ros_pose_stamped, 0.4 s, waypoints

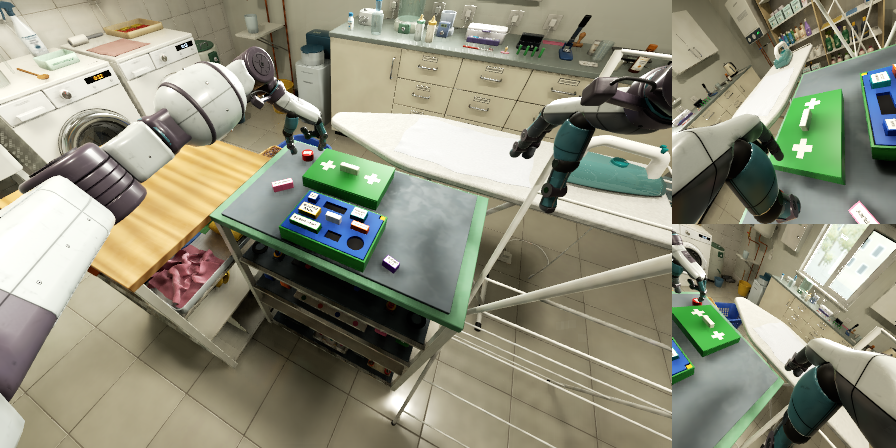R 606 -282 276, 0 0 -100, 100 0 0, 119, tips 21 -14 152, 30 130 154, 6 130 155. L 890 199 95, -2 0 -100, -34 94 0, 40, tips 22 -17 153, 21 -100 154, 9 -55 93. Camera 194 11 575, 64 9 -77, 14 -99 0
right_pose: {position: {x: 0.6059, y: -0.2822, z: 0.2764}, orientation: {x: 0.707, y: 0.707, z: -0.001, w: 0.001}}
right_gripper: {position: 0.1190}
right_thumb: {thumb_x: 0.0213, thumb_y: -0.0136, thumb_z: 0.1519}
right_index: {index_x: 0.0300, index_y: 0.1296, index_z: 0.1536}
right_middle: {middle_x: 0.0057, middle_y: 0.1302, middle_z: 0.1545}
left_pose: {position: {x: 0.8904, y: 0.1994, z: 0.0949}, orientation: {x: 0.175, y: -0.984, z: 0.000, w: 0.011}}
left_gripper: {position: 0.0403}
left_thumb: {thumb_x: 0.0217, thumb_y: -0.0166, thumb_z: 0.1531}
left_index: {index_x: 0.0211, index_y: -0.1000, index_z: 0.1544}
left_middle: {middle_x: 0.0089, middle_y: -0.0546, middle_z: 0.0930}

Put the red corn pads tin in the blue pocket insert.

right_pose: {position: {x: 0.6059, y: -0.2822, z: 0.2767}, orientation: {x: 0.707, y: 0.707, z: 0.000, w: 0.001}}
left_pose: {position: {x: 0.9486, y: 0.2168, z: 0.0697}, orientation: {x: 0.269, y: -0.963, z: -0.002, w: 0.001}}
left_gripper: {position: 0.0413}
left_thumb: {thumb_x: 0.0212, thumb_y: -0.0158, thumb_z: 0.1531}
left_index: {index_x: 0.0212, index_y: -0.0994, index_z: 0.1546}
left_middle: {middle_x: 0.0089, middle_y: -0.0547, middle_z: 0.0931}
